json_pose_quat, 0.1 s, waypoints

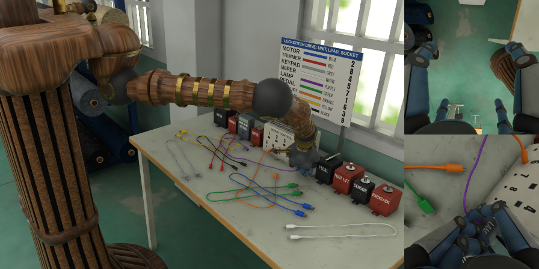R 755 -461 838, 41 26 -87, 91 -15 38, 0, tips 0 33 125, 9 -4 163, 0 -30 67, -9 -4 163. L 399 649 1162, 0 0 -100, 67 -74 0, 195, tips 0 110 179, 110 0 179, 0 -110 179, -110 0 179. Base. Camera -351 -1149 1640, 57 69 -45, 77 -64 -2
{"right": {"position": [0.755, -0.461, 0.838], "rotation": [0.043, 0.718, 0.650, 0.247], "gripper": 0.000, "thumb": [0.000, 0.033, 0.125], "index": [0.009, -0.004, 0.163], "middle": [0.000, -0.030, 0.067], "ring": [-0.009, -0.004, 0.163]}, "left": {"position": [0.399, 0.649, 1.162], "rotation": [0.002, 0.933, 0.360, 0.000], "gripper": 0.195, "thumb": [0.000, 0.110, 0.179], "index": [0.110, 0.000, 0.179], "middle": [0.000, -0.110, 0.179], "ring": [-0.110, 0.000, 0.179]}, "base": [0.000, 0.000, 0.000]}

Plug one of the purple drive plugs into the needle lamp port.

{"right": {"position": [0.765, -0.463, 0.839], "rotation": [0.050, 0.718, 0.648, 0.248], "thumb": [0.000, 0.035, 0.122], "index": [-0.004, -0.001, 0.152], "middle": [0.001, -0.010, 0.036], "ring": [0.005, -0.002, 0.152]}, "left": {"position": [0.400, 0.650, 1.162], "rotation": [0.002, 0.934, 0.358, -0.001]}, "base": [0.000, 0.000, 0.001]}
